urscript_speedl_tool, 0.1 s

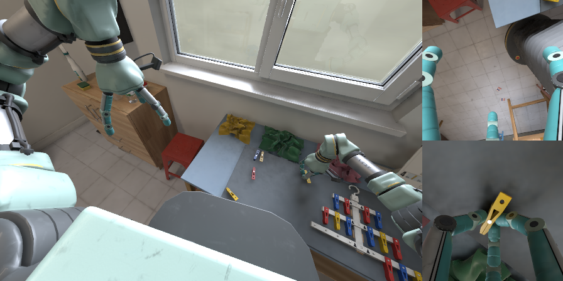R 475 651 326, 3 100 -1, -98 3 17, 12, tips 0 -18 146, 9 8 144, -9 8 144. L -199 257 308, 0 100 0, 96 0 -28, 142, tips 0 82 147, 71 -41 147, -71 -41 147. Base. Camera 676, 0 76 65, 100 0 0

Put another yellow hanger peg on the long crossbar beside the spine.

speedl(in_tool([0.001, -0.001, -0.027, 0.00, 0.00, 0.00]), a=5) # right
rq_move(254) # right
set_thumb([0.000, -0.011, 0.006]) # right
set_index([-0.021, 0.006, -0.010]) # right
set_middle([0.018, 0.006, -0.011]) # right
speedl(in_tool([0.000, 0.000, 0.000, 0.00, 0.00, 0.00]), a=5) # left
rq_move(0) # left
set_thumb([0.000, 0.000, 0.000]) # left
set_index([0.000, 0.000, 0.000]) # left
set_middle([0.000, 0.000, 0.000]) # left
set_base([0.000, 0.000, 0.00])
